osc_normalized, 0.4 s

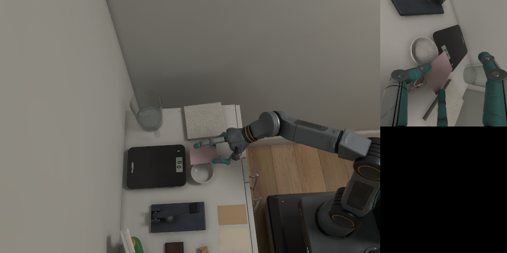R 564 -176 92, 80 5 -60, 38 -81 44, 95, tips 0 -36 148, 71 41 147, -44 20 147. Camera 612 407 1320, 2 -49 -87, -100 4 -4

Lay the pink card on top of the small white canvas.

[-0.056, -0.577, -0.017, -0.026, -0.024, 0.011, -0.12, 0.000, 0.000, 0.000, 0.000, 0.000, 0.000, 0.000, 0.000, 0.000]
